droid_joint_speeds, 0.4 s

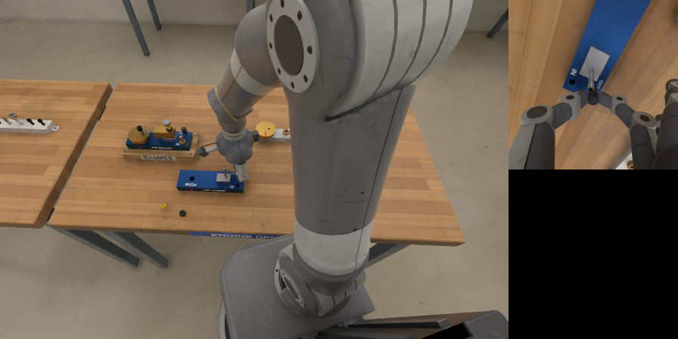R joints -16 9 -5 134 -10 43 -5, 421 69 62, 0 0 -100, 100 6 0, 11, tips 0 -19 175, 30 111 168, 0 16 177, -30 113 167. Torso joints 745. Base. Camera 7 137 720, 51 -15 -85, -28 -96 0

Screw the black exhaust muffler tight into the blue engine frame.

[-0.19, 0.01, -0.21, -0.01, 0.06, 0.01, 1.84, 1.00, 0.000, 0.000, 0.000, 0.000, -0.013, 0.007, 0.000, 0.000, 0.000, 0.000, -0.015, 0.009, 0.000, 0.000, 0.000, 0.000]
